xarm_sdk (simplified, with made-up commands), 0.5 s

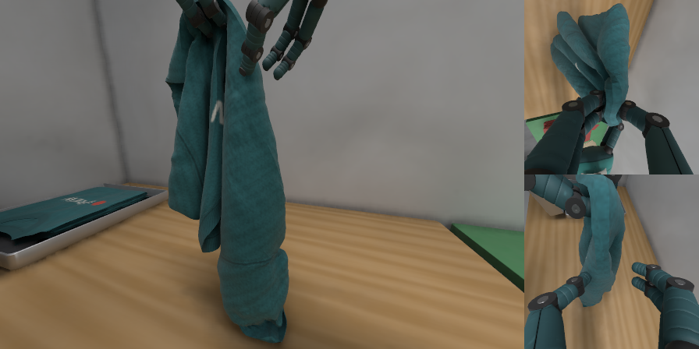R 484 -16 382, 49 48 -73, 83 -51 23, 57, tips 0 -37 146, 12 36 147, -12 36 147. L 500 55 441, 38 -43 -82, 86 -14 48, 0, tips 0 9 145, 12 -3 147, -12 -3 147. Base. Head -2 14. Camera 202 -3 295, 97 -3 -24, -3 -100 0
right.set_servo_cartesian([484.2, -15.8, 381.7, 162.6, -40.1, 70.0])
right.set_gripper_position(381)
right.move_thumb(0.0, -37.3, 145.6)
right.move_index(11.5, 36.2, 146.8)
right.move_middle(-11.5, 36.5, 146.6)
left.set_servo_cartesian([499.7, 55.0, 440.9, 149.4, 18.6, 70.0])
left.set_gripper_position(0)
left.move_thumb(0.0, 8.8, 145.3)
left.move_index(11.5, -3.1, 147.2)
left.move_middle(-11.5, -3.3, 147.0)
base.move(0.0, 0.0, 0.0)
head.move(-2.0, 14.0)

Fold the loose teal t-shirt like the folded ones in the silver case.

right.set_servo_cartesian([481.6, -18.2, 385.8, 162.6, -40.1, 70.0])
right.set_gripper_position(379)
right.move_thumb(0.0, -37.1, 145.7)
right.move_index(11.5, 36.8, 146.5)
right.move_middle(-11.5, 36.9, 146.3)
left.set_servo_cartesian([499.5, 55.0, 441.2, 149.3, 18.6, 69.9])
left.move_thumb(0.0, -22.0, 125.5)
left.move_index(11.5, 22.6, 131.9)
left.move_middle(-11.5, 22.1, 131.5)
base.move(0.1, 0.1, 0.0)
head.move(-2.0, 13.8)
